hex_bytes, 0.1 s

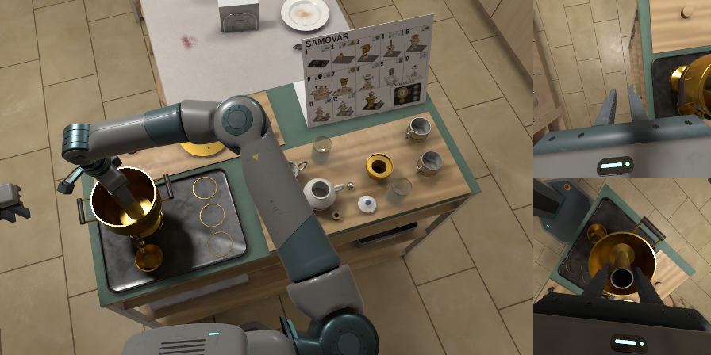R -381 1058 440, 0 100 0, -74 0 67, 56. L -639 1078 386, -4 99 13, 95 0 30, 26. Base. Camera 1294, 0 91 41, 100 0 0

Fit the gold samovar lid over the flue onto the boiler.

7FE7FD7A2800800800903800800800800800800CCA800800800
